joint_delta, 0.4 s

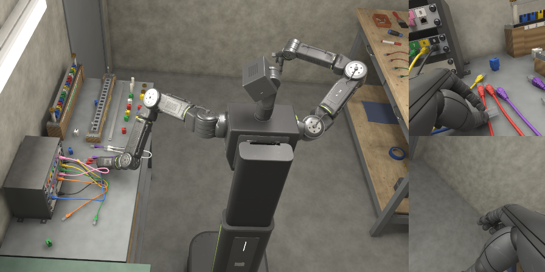R joints 127 44 -112 108 82 -69 65, 545 -161 353, 0 0 -100, 100 0 0, 81, tips 13 -10 103, 18 89 104, 3 90 105, -11 90 102, -24 88 86. L joints 76 40 143 104 2 -71 -88, 172 668 22, 49 29 -82, 14 -96 -25, 0, tips 13 -32 104, 14 -46 106, 5 -37 55, -8 -35 49, -18 -34 45. Torso joints 812. Base. Camera -1159 343 1588, 70 -7 -71, -2 -100 8

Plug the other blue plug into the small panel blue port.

R500500500498501500498500 L659590460539398497414500t500493498i501508497m500500503r500500502l500500501 B500500500
